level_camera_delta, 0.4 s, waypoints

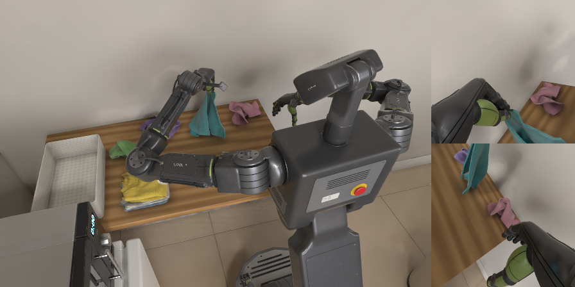R 257 853 997, 1 100 0, -67 1 74, 84, tips 15 -3 125, 21 96 126, 4 97 125, -13 97 121, -28 96 107. L -42 704 1003, 10 92 37, -24 38 -89, 0, tips 14 -37 126, 20 -52 126, 4 -51 126, -12 -47 122, -28 -49 109. Base. Camera 1863, -2 71 71, 100 3 0

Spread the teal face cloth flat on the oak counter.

R500500500500500500499t500500500i500501500m500499500r500500501l500502500 L502466462503481499501t503473489i500513495m501507496r500499500l500500500 B500500500
